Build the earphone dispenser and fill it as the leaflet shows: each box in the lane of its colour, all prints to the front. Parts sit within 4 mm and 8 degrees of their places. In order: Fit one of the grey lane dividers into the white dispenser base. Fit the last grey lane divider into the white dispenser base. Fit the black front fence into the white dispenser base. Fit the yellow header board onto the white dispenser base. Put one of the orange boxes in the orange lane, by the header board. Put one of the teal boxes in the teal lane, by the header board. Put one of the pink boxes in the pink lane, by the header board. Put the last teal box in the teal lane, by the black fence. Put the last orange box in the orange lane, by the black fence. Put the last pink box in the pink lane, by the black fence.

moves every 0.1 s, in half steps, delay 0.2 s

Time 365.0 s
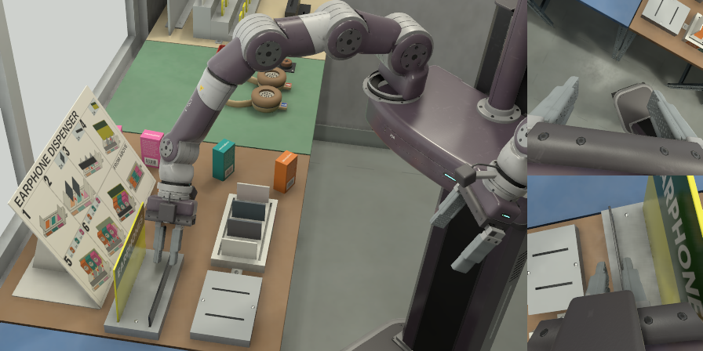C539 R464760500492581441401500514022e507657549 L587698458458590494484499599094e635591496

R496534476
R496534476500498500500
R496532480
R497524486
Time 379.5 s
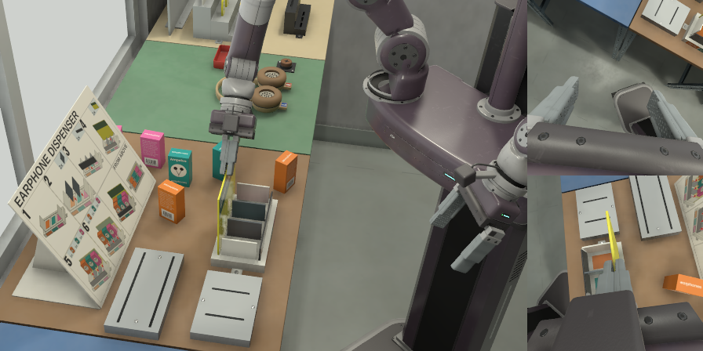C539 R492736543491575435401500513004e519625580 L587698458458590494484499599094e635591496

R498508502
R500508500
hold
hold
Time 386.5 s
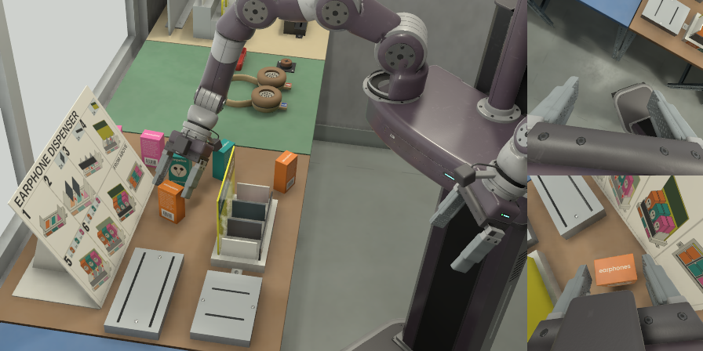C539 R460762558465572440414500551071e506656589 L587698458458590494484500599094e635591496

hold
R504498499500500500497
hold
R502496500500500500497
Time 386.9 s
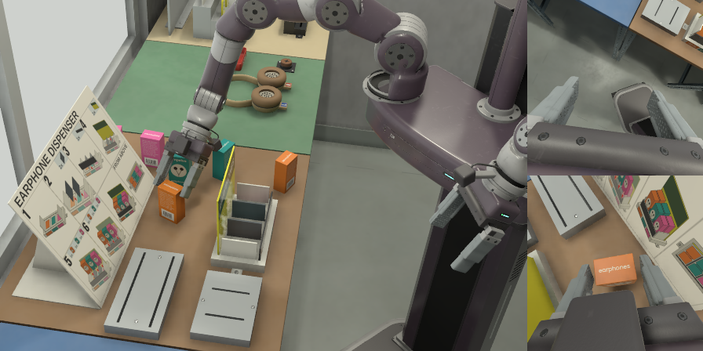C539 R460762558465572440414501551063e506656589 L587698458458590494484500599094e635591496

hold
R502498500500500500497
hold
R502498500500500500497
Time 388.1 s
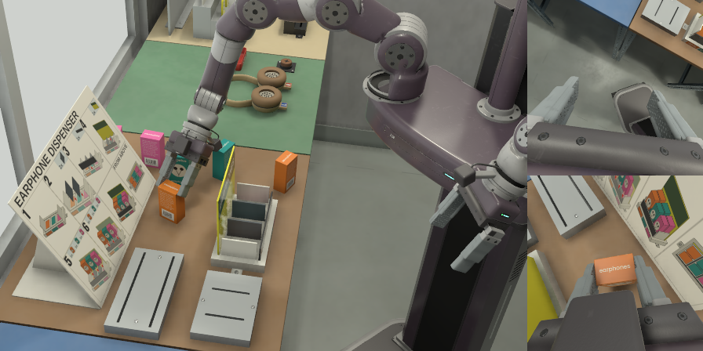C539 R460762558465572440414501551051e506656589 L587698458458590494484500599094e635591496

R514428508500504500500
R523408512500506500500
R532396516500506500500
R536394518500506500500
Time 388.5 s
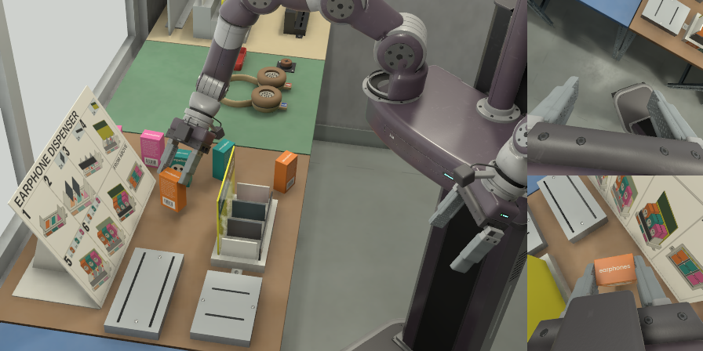C539 R461751560464572441415500553051e508647589 L586698458458590494484500599094e635591496

R536396520500508500500
R536394520500508500500
R538394515500510500500
R541398513498514500500
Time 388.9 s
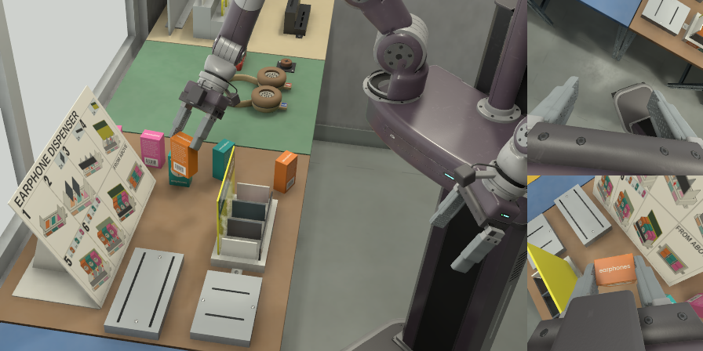C539 R468728564460572444418500558051e519626590 L587698458458590494484500599094e635591496

R547414501498522498500
R551432488500530498500
R550458474500536500500
R547482467500538500500
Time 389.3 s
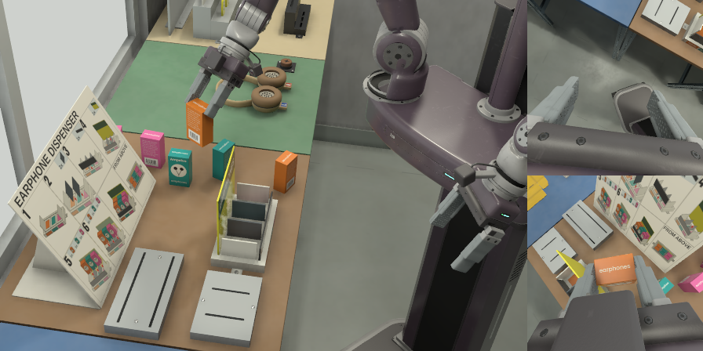C539 R477708566452572450428500569051e536608588 L587698458458590494484500599094e635591496

R545496467500538500500
R545500467500536500500e547488460
R545500467498536500500e544490461 Le500498500
R545500469498538498500e534488463
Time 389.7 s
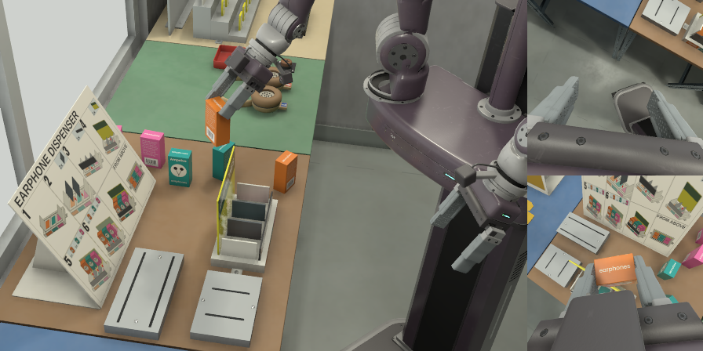C539 R487705559439572466450499587051e551601578 L587698458458590494484500599094e635591496

R545500469498540498500e527488460
R543502467500540498500e518496456
R538518462500538498500e502508445
R530532454500538498500
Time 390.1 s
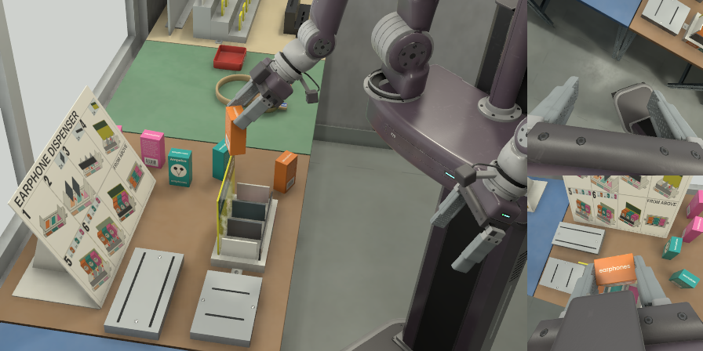C539 R497705552432572484477500597051e559598570 L587698458458590494484500599094e635591496

R514554444500534500500
R499574439500526500500
R488586439498520500500
R483588444498516500500
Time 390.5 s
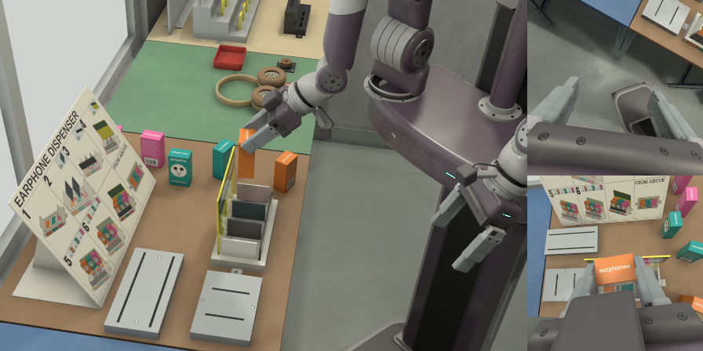C539 R502714542431572503503498600051e555603554 L587698458458590494484500599094e635591496

R487580462498510500500
R492572479498506500500
R497558493
R500542500
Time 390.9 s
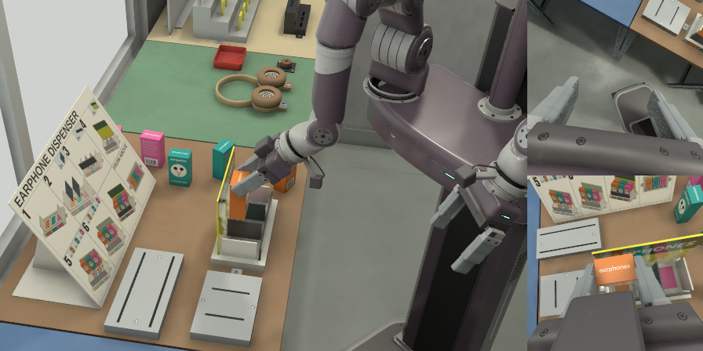C539 R499733531431572511513498599051e546620534 L587698457458590494484499599094e635591496

R500522502
R500506502
hold
hold
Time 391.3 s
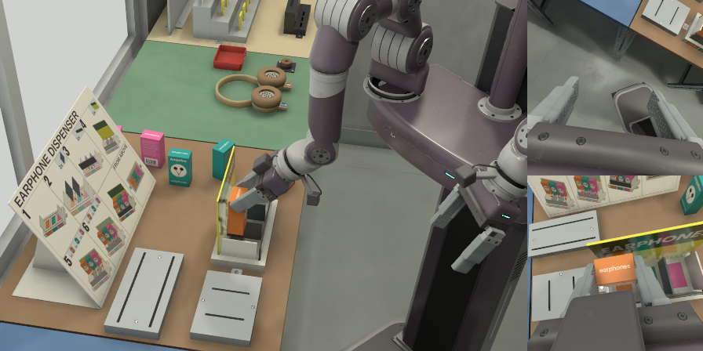C539 R498741530431572511514499599051e542630529 L587698457458590494484499599094e635591496

hold
hold
R500498502
R499498504
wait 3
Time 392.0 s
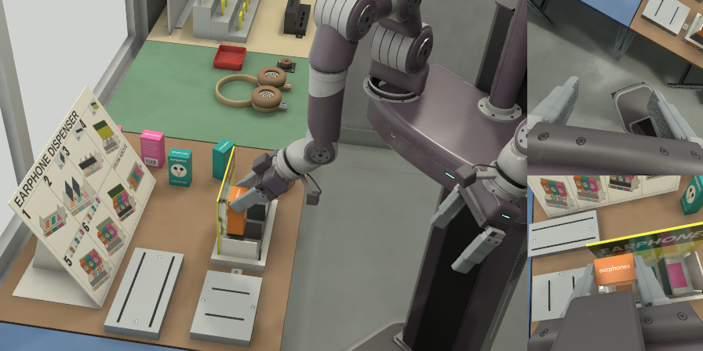C539 R498741531431572510514499599051e542630529 L587698457458590494484499599094e635591496

R494504501
R486510503
R488518502
R494528501
R500536502
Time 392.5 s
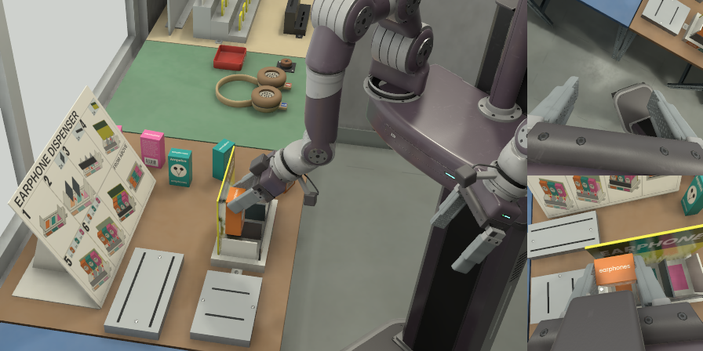C539 R497742531431572510514499599051e541631529 L587698457458590494484499599094e635591496

R502540502
R502538502
R502532502
R502524500
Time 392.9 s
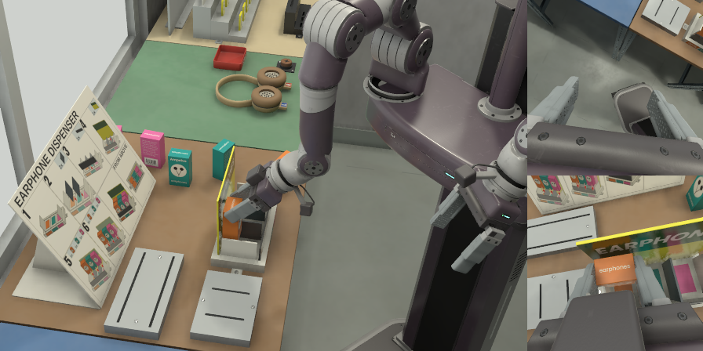C539 R496750531431572511514499599051e538639527 L587698457458590494484499599094e635591496

R502516502
R502508502
hold
hold
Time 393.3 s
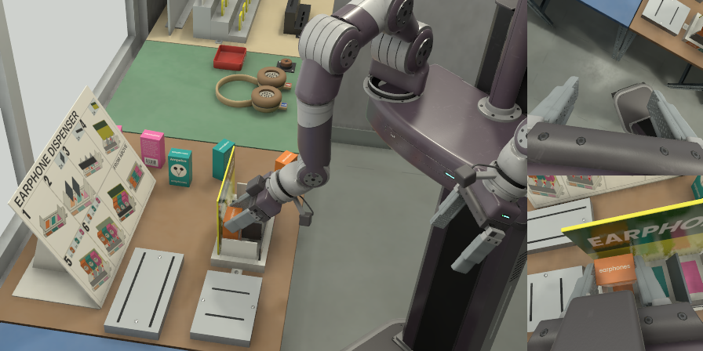C539 R496756531431572510514499599051e537644526 L587698457458590494484499599094e635591496

hold
R500500502500498498505
hold
R500498502500500500500
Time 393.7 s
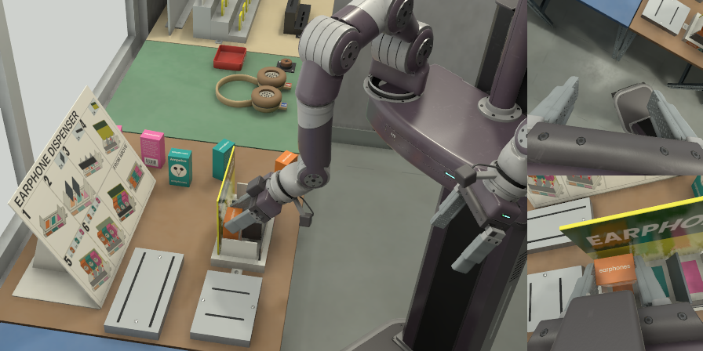C539 R496756531431572510514499599051e537645526 L587698458458590494484499599094e635591496

hold
R508490500
R518478499
R528468497
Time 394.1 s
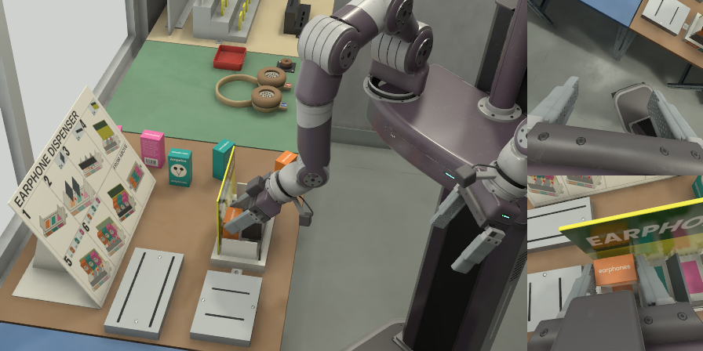C539 R496756531432572510513499599056e536645526 L587698457458590494484499599094e635591496

R534462498
R532454508500506500500
R523448526500516500500
R511448547500524500500
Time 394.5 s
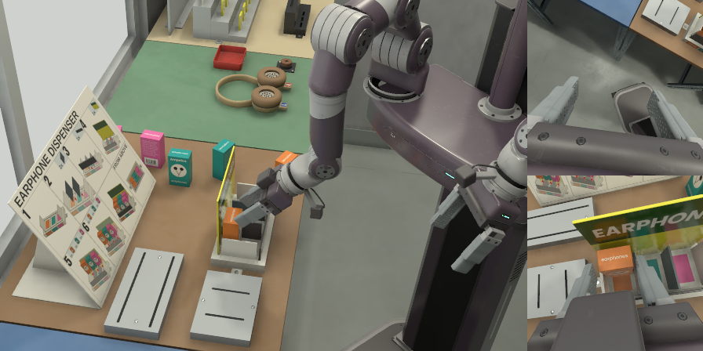C539 R502749530432572510514499599056e542638525 L587698457458590494484499599094e635591495

R498452564500532500500
R489454573500536500500
R487458574500538500500
R485462572500538500500
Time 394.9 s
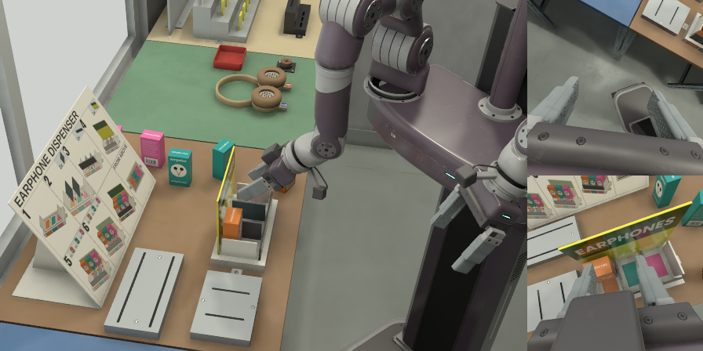C539 R503738541435572523532499595056e544628529 L587698457458590494484499599094e635591495

R482466566502538502500
R479474561502538502500
R474482558500538500500
R469488553500538500500
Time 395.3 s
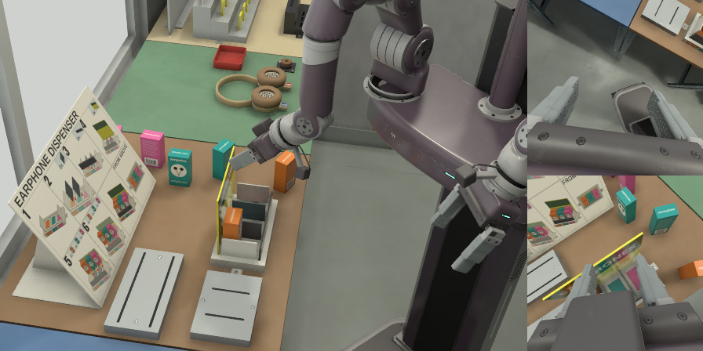C539 R499730555443572540557499582056e541620538 L587698458458590494484499599094e635591496

R468492547502538502500
R465496543502536502500
R465498541500536500500
R465500539500536500500
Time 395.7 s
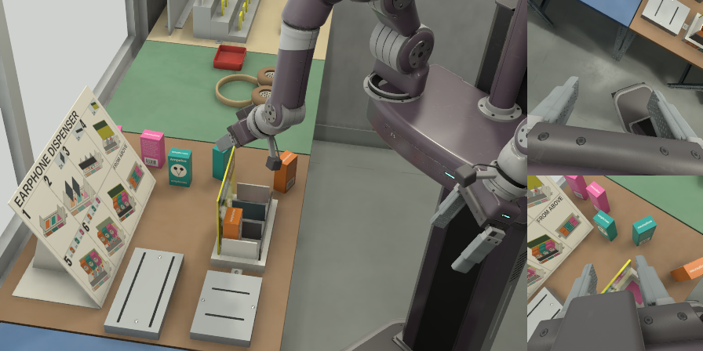C539 R493728566457572554578499563056e534619543 L587698458458590494484499599094e635591496

R462502538500536502500
R460508534500536502500
R457516529500536502500
R452524523500536502500
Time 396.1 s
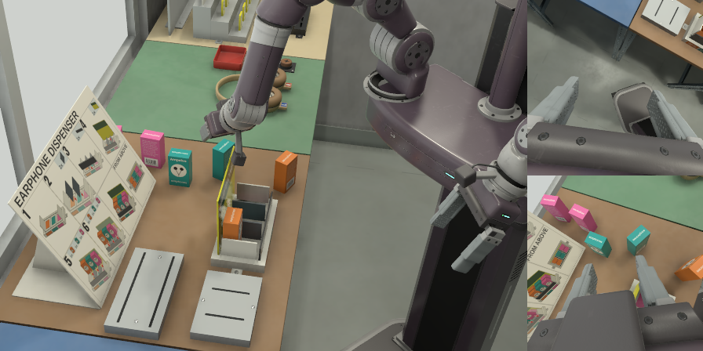C539 R484729574473572564592499539056e525622548 L587698458458590494484499599094e635591496

R446530518500536500500
R443536513500534500500
R443542511500534502500
R445544510500534502500
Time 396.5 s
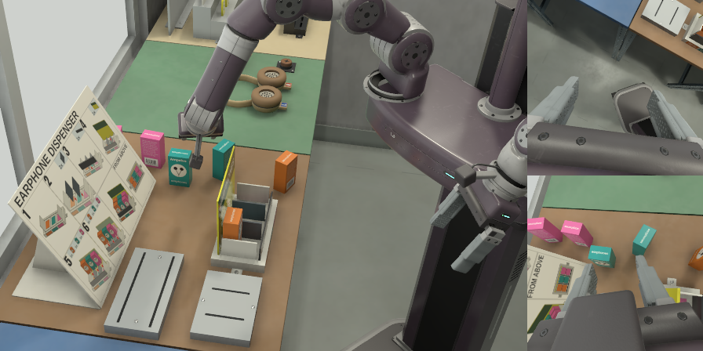C539 R473735578492572569599499512056e515633551 L587698458458590494484499599094e635591496

R447546512500532502500
R462544515500522502500
R483538519500510502500
R497524517
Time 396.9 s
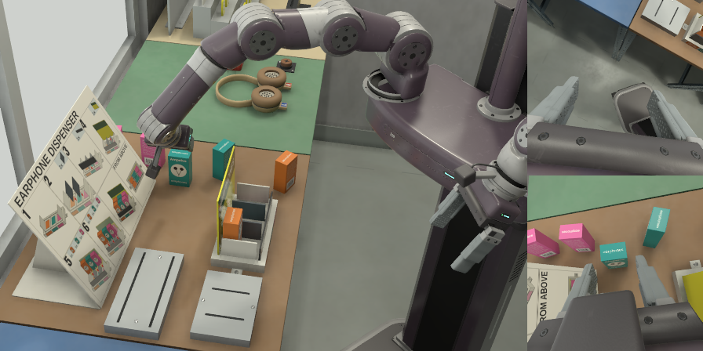C539 R461745581510572569599499487056e505654554 L587698458458590494484499599094e635591496

hold
hold
hold
R502498500
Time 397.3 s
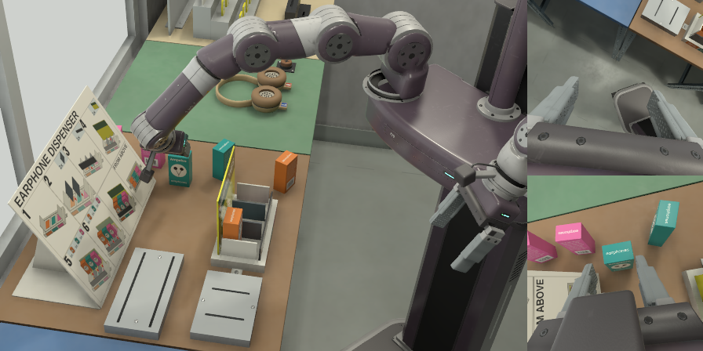C539 R460750583511572569599499484056e503662556 L587698458458590494484500599094e635591496

hold
hold
R504498499
hold
hold
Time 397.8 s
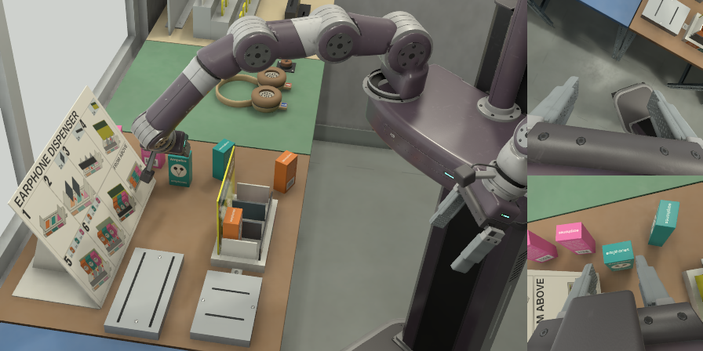C539 R460750583511572569599499485056e503662556 L587698458458590494484499599094e635591496

hold
R507512513500500500516
R511528524
R512538532
R513540534
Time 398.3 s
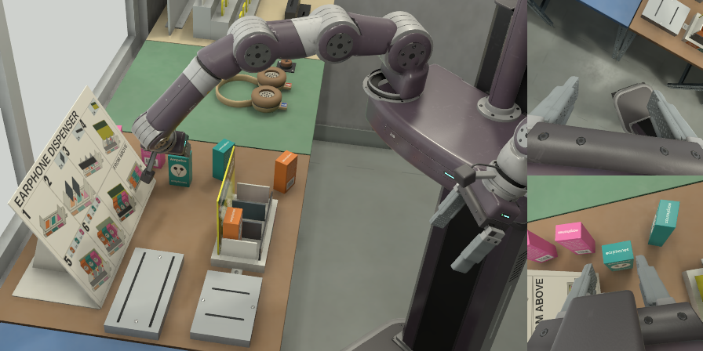C539 R460751584511572569599499485070e503662556 L587698458458590494484499599094e635591496

R510536529500500500500
R506528521
R502514512
hold
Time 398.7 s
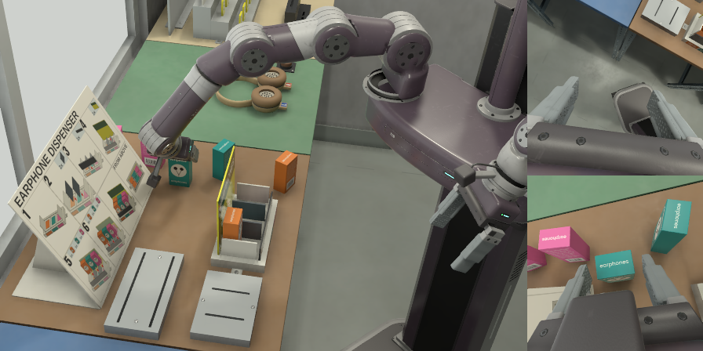C539 R462760591512572569599499484072e502668560 L587698458458590494484500599094e635591496

hold
hold
hold
R502498500500500500497
hold
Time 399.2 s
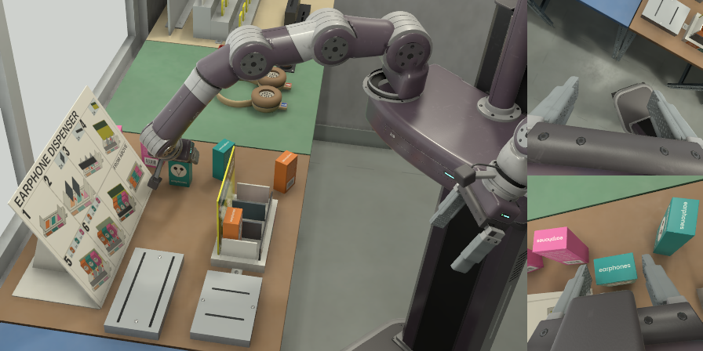C539 R462762592511572569599499485072e502670561 L587698458458590494484499599094e635591496

R504498499500500500497
hold
R502496500500500500497
hold
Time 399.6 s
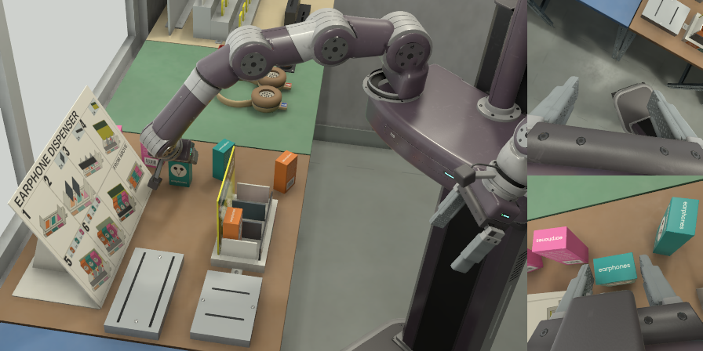C539 R463762592512572569599499485066e502670561 L587698458458590494484499599094e635591496

R502498502500500500497
hold
R502498500500500500497
R502498500
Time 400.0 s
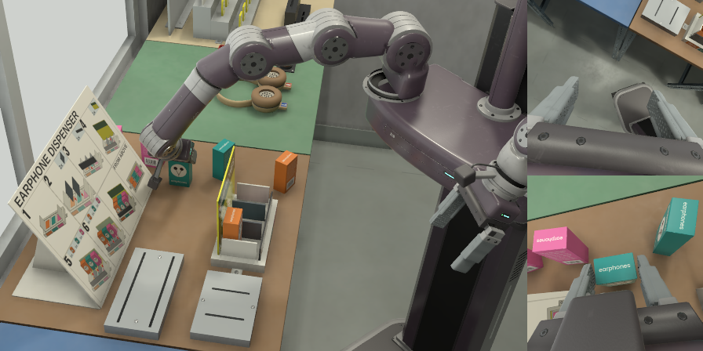C539 R462762592512572569599499485060e502670561 L587698458458590494484499599094e635591496

R502498500500500500497
hold
R502498500500500500497
hold
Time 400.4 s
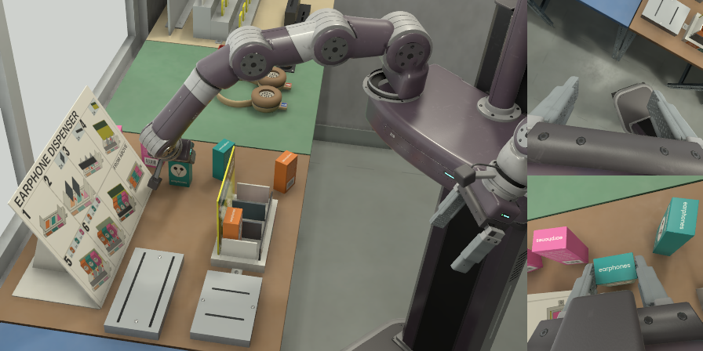C539 R462762592512572569599498485054e502670561 L587698458458590494484499599094e635591496

R502488502500500502497
R504470501
R512448500496496501500
R527430501490486500500
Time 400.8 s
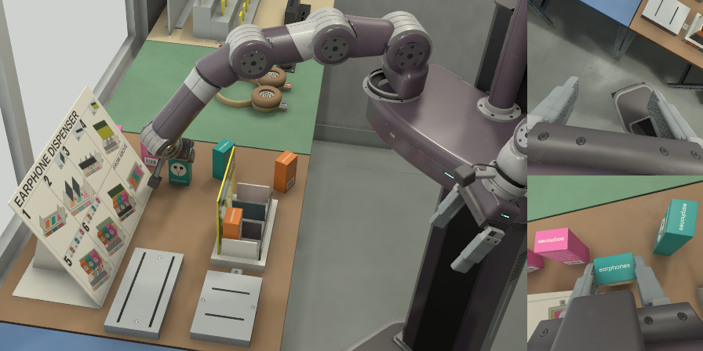C539 R462761592511572569599499485051e502669561 L586698458458590494484499599094e635591496

R543418504484480501500
R556416504480476500500
R560416503477472498500
R562418503477472498500
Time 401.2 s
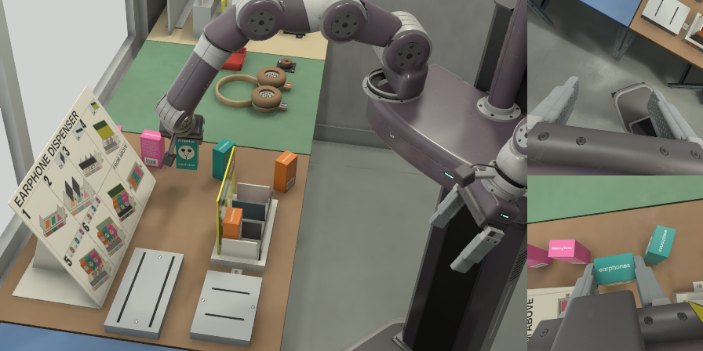C539 R468746593503578563600499496051e506648562 L586698458458590494484499599094e635591496

R562420503477472496500
R561424501478472494500
R558432495480470494500
R553444490485468495500
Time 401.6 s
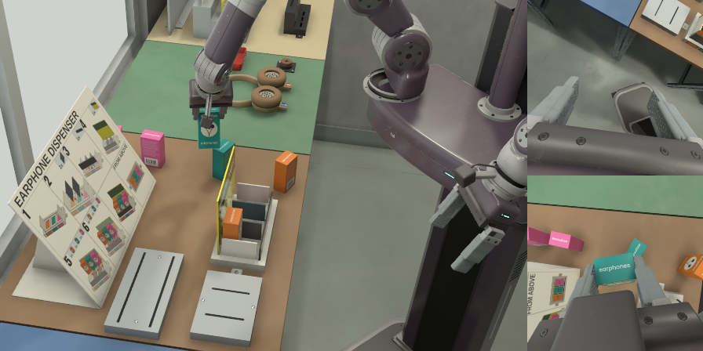C539 R481729593492587548598499519051e519621568 L587698458458590494484499599094e634591495

R550456482489466496500
R545472477493466495500
R539486470497464496500
R536496467498464498500
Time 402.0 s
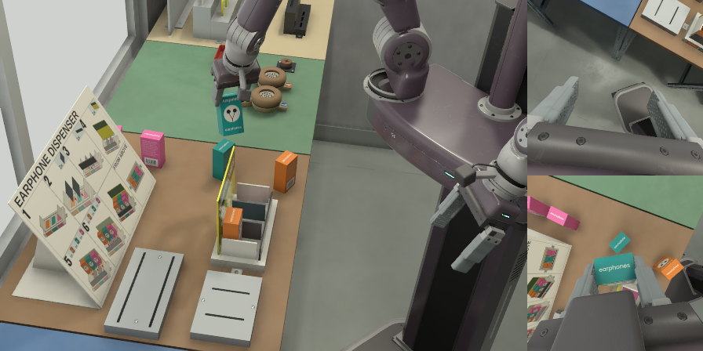C539 R492718590484592536591500542051e535605572 L587698458458590494484500599094e634591495

R536500463500464498500
R534500463500464498500
R531502461500464500500
R527506458503464504500
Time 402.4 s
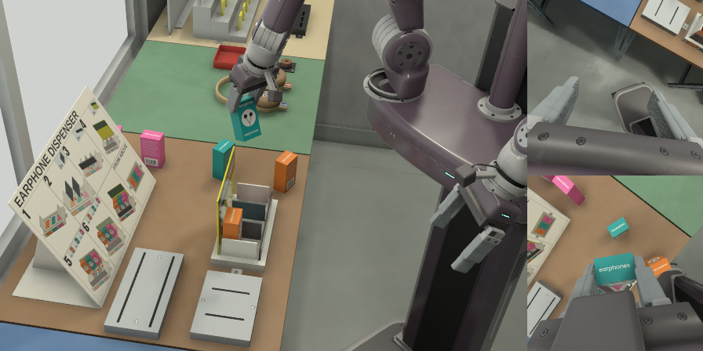C539 R499717583476592530576499565051e543601571 L587698458458590494484500599094e635591496

R520512454505464507500
R511516449506466511500
R502520445509468513500
R495524442509470517500e502534467
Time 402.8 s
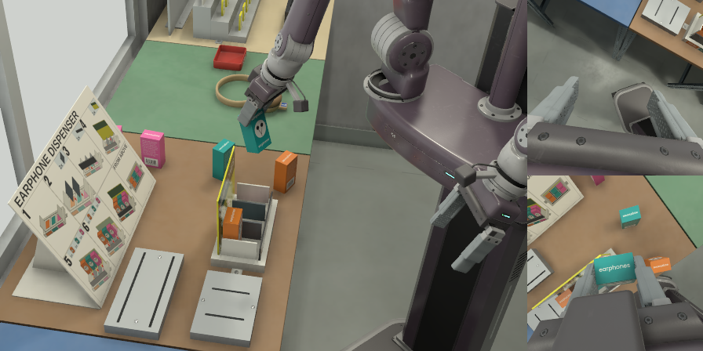C539 R504719573465590524555499584051e551602568 L587698458458590494484500599094e635591496

R491526441508472519500e493536461 Le502500502
R488528439506472521500e489538455 Le500498500
R490528437506472521500e489542453 Le500496498
R490528435504470522500e493548452 Le500496498
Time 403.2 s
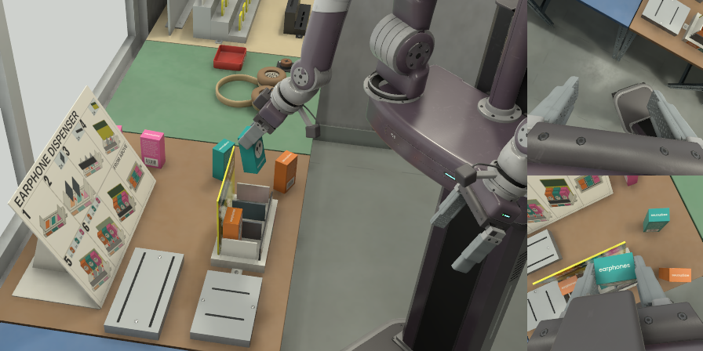C539 R503724561449583521535498593051e552609560 L587698458458590494484500599094e635591496

R492534445504474520500e492554459 Le500496498
R495548462501482514500
R496552480500490508500
R499546494
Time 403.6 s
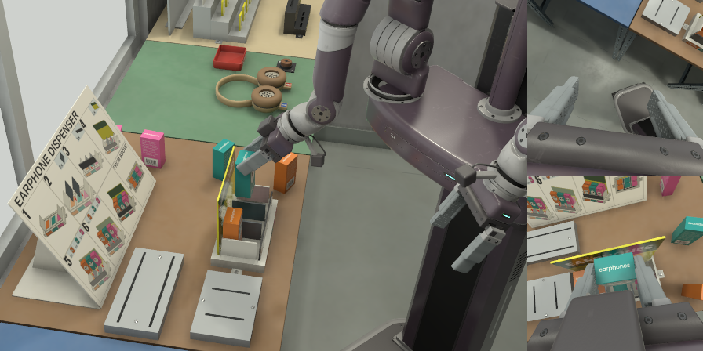C539 R501732548433574512516498599051e550619550 L587698458458590494484500599094e634591495

R500532500
hold
hold
hold
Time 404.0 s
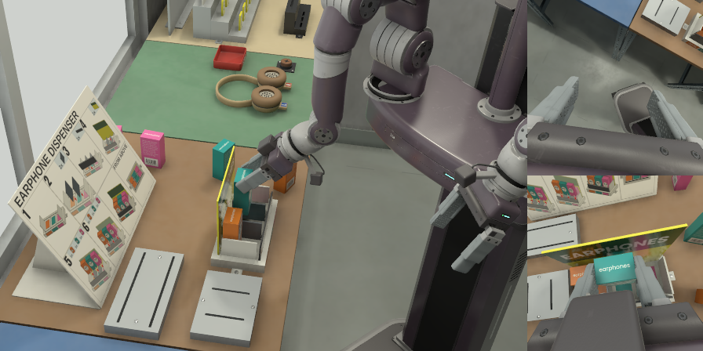C539 R501741546432572510514499599051e547630545 L587698458458590494484499599094e634591495

hold
hold
R498500502
hold
hold
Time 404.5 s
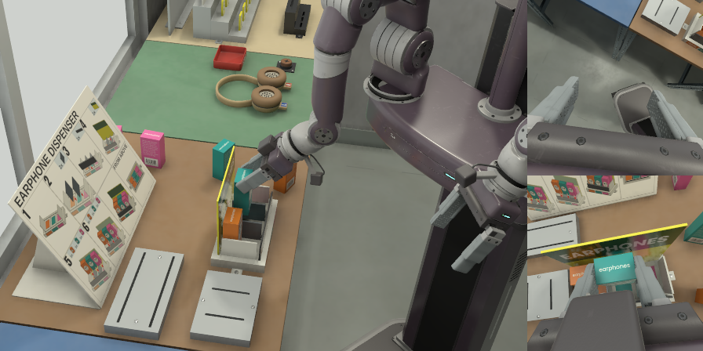C539 R501741546432572510514499599051e546630545 L587698458458590494484499599094e634591495

hold
R493502503
R485508507
R489518504
R496528501
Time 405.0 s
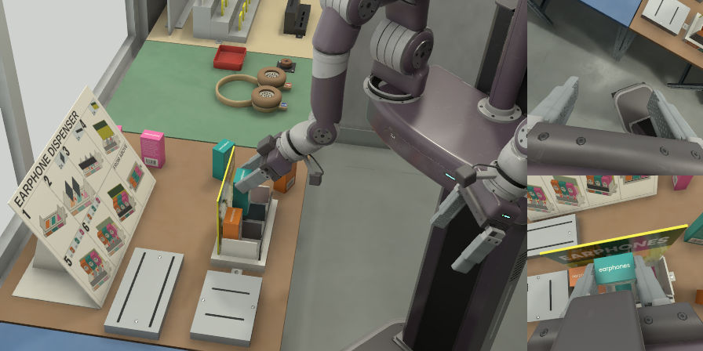C539 R500741547432572510514499599051e546630546 L587698458458590494484499599094e634591495

R500536498
R502542498
R502538498500500500500
R502532500
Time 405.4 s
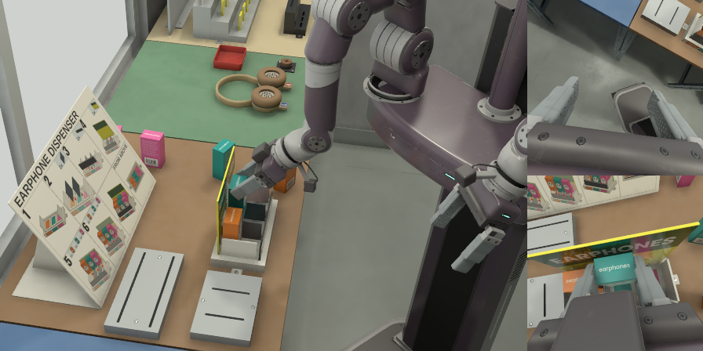C539 R498747547432572510514499599051e542636544 L587698458458590494484499599094e634591495

R502524502
R502516502
hold
hold
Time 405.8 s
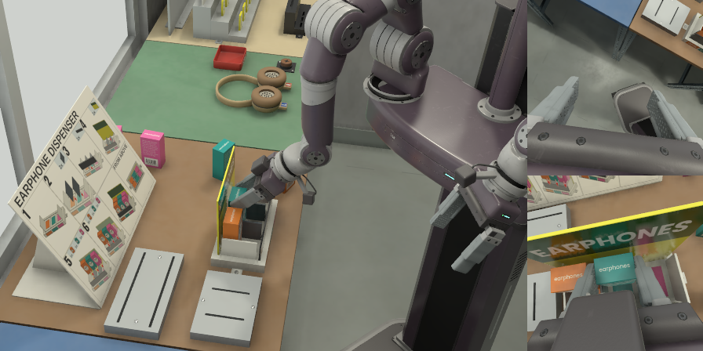C539 R498755547432572511514499599051e540644542 L587698458458590494484499599094e634591495

R500500502500500500505
hold
hold
hold
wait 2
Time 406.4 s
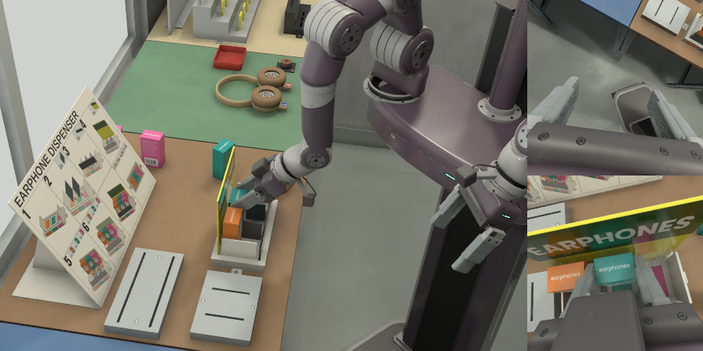C539 R498756547432572510514499599051e540645542 L587698458458590494484499599094e634591495

R502498500
R512486498
R524472497
R532462496
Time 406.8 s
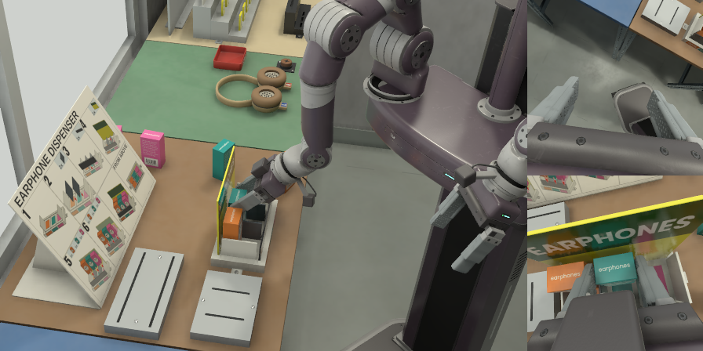C539 R499756547432572510514499599056e540645542 L587698458458590494484499599094e634591495

R534454496
R530442496
R524428497
R514416499
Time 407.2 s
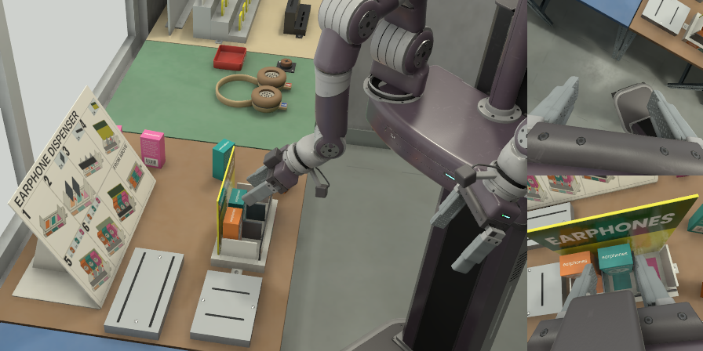C539 R505747546432572510514499599056e546637541 L587698458458590494484499599094e634591495

R504412501
R500428502
R498450502
R498474500
